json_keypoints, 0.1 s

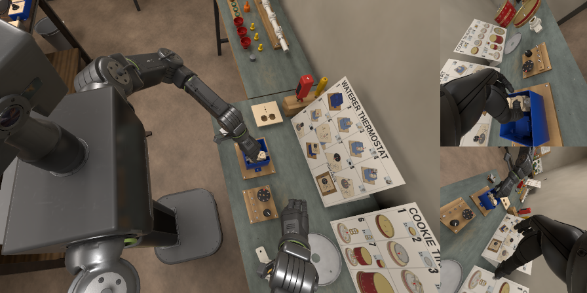R 464 -169 314, 50 -4 -87, 9 100 0, 81, tips 13 -10 103, 18 89 104, 3 90 105, -11 90 102, -24 88 86. L 420 116 119, 11 6 -99, -50 86 0, 10, tips 14 -23 91, 15 -56 92, 5 -36 62, -8 -34 55, -18 -32 49. Base. Camera 289 -184 953, 3 40 -92, 98 -20 -6
{"right": {"points": [404.6, -164.0, 418.1, 460.0, -219.4, 314.3, 468.6, -119.1, 314.1], "thumb": [12.6, -10.4, 103.3], "index": [17.7, 89.1, 104.2], "middle": [3.4, 89.7, 105.2], "ring": [-10.5, 90.1, 102.1], "little": [-23.6, 88.0, 85.7]}, "left": {"points": [407.5, 108.3, 237.8, 412.7, 128.9, 118.7, 427.9, 102.7, 118.7], "thumb": [13.8, -23.2, 90.7], "index": [14.7, -55.7, 91.6], "middle": [5.4, -36.4, 62.4], "ring": [-8.0, -33.8, 55.4], "little": [-17.9, -32.3, 49.5]}, "base": [0.0, 0.0, 0.000]}

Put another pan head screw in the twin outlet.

{"right": {"points": [404.7, -163.8, 418.2, 460.0, -219.3, 314.3, 468.6, -119.1, 314.0], "thumb": [12.5, -10.3, 103.3], "index": [17.8, 89.0, 104.3], "middle": [3.3, 89.6, 105.3], "ring": [-10.6, 89.9, 102.2], "little": [-23.6, 87.8, 85.8]}, "left": {"points": [402.1, 90.4, 238.7, 409.4, 104.3, 118.7, 424.6, 78.1, 120.5], "thumb": [13.9, -22.5, 90.8], "middle": [5.4, -36.4, 62.5], "ring": [-8.4, -33.3, 55.3], "little": [-17.8, -32.3, 49.5]}, "base": [0.2, -0.1, 0.000]}
